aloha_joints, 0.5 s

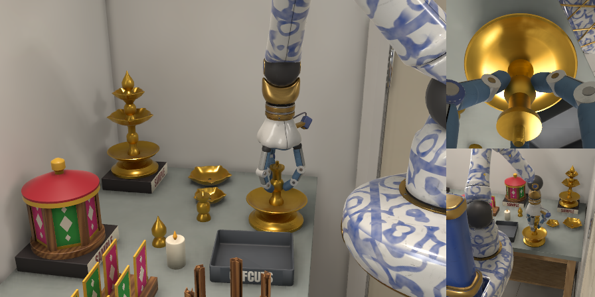R joints -20 38 -53 131 56 37 166, 368 -150 92, 1 -1 -100, -47 88 -1, 24, tips 0 -20 146, 15 11 146, -19 10 146. Torso joints 537. Base. Camera 237 842 555, 23 -91 -36, -97 -24 -2
[-0.347, 0.667, -0.927, 2.288, 0.973, 0.640, 2.901, 0.17, 0.000, -0.020, 0.146, 0.015, 0.011, 0.146, -0.019, 0.010, 0.146, 0.537, 0.000, 0.000, 0.000]

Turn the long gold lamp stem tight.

[-0.291, 0.629, -0.857, 2.281, 0.900, 0.609, 2.621, 0.24, 0.000, -0.027, 0.147, 0.021, 0.014, 0.146, -0.024, 0.013, 0.147, 0.537, 0.000, 0.000, -0.001]
